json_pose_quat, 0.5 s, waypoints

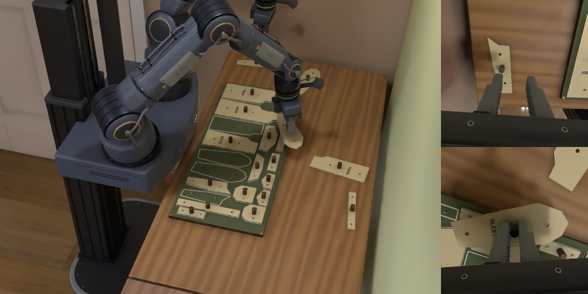R 455 94 76, 13 6 -99, 42 -91 0, 11. L 296 444 124, 0 0 -100, -5 -100 0, 30. Base. Camera 612 -1298 1294, -19 71 -68, 97 26 0
{"right": {"position": [0.455, 0.094, 0.076], "rotation": [0.017, -0.974, -0.215, -0.070], "gripper": 0.011}, "left": {"position": [0.296, 0.444, 0.124], "rotation": [0.001, 1.000, -0.025, -0.001], "gripper": 0.030}, "base": [0.000, 0.000, 0.000]}

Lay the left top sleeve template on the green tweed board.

{"right": {"position": [0.354, 0.024, 0.074], "rotation": [0.037, -0.838, -0.542, -0.056], "gripper": 0.000}, "left": {"position": [0.397, 0.431, 0.103], "rotation": [0.001, 0.999, -0.043, 0.000]}}
